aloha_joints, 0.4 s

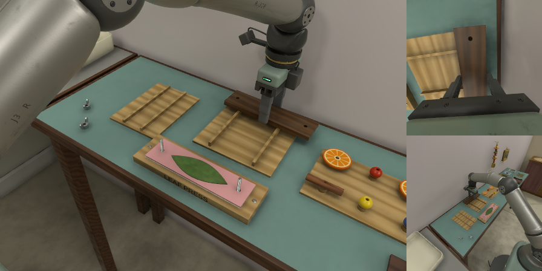R joints 13 49 -5 63 4 68 -106, 675 -177 34, 0 0 -100, 100 -3 0, 57. Torso joints 387. Camera 113 -354 455, 63 40 -66, 55 -83 3
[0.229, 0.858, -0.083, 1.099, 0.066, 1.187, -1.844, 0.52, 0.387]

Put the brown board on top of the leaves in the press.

[0.231, 0.813, -0.081, 1.087, 0.060, 1.243, -1.842, 0.47, 0.387]
